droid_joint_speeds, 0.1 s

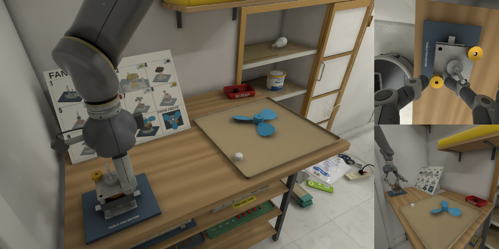R joints -39 60 11 79 -27 50 38, 513 462 113, 0 0 -100, 100 6 0, 27, tips 0 -26 175, 30 118 163, 0 24 178, -30 123 159. Torso joints 904. Base. Camera 117 463 488, 78 -32 -55, -41 -91 -5

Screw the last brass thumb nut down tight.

[0.01, 0.00, -0.02, 0.01, 0.02, -0.01, 0.03, 0.88, 0.000, 0.000, 0.000, 0.000, 0.000, 0.000, 0.000, 0.000, 0.000, 0.000, 0.000, 0.000, 0.000, 0.000, 0.000, 0.00]
